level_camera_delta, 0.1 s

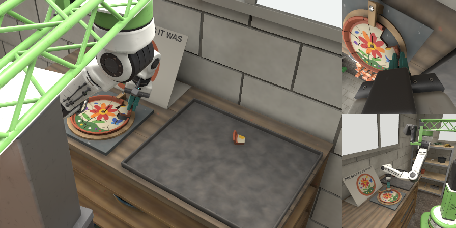R -141 1048 1326, -30 96 0, 96 30 0, 8. Base. Camera 1970, 0 63 77, 100 -1 0

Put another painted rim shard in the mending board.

R499502501501499497493
